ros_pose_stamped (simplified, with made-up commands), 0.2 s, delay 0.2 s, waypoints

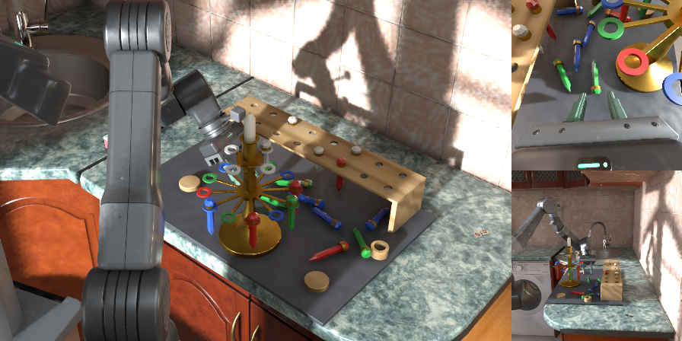R 588 29 54, -9 -59 -80, -99 16 0, 38. Base. Camera -538 -454 996, 74 30 -60, 38 -92 0
pose: {position: {x: 0.5881, y: 0.0286, z: 0.0541}, orientation: {x: 0.615, y: -0.723, z: 0.205, w: 0.238}}
gripper: {position: 0.0379}
base: {forward: 0.0000, left: 0.0000, turn_left: 0.000}

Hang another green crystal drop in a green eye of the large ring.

pose: {position: {x: 0.5884, y: 0.0181, z: 0.0414}, orientation: {x: 0.619, y: -0.721, z: 0.202, w: 0.236}}
base: {forward: -0.0002, left: 0.0004, turn_left: 0.000}
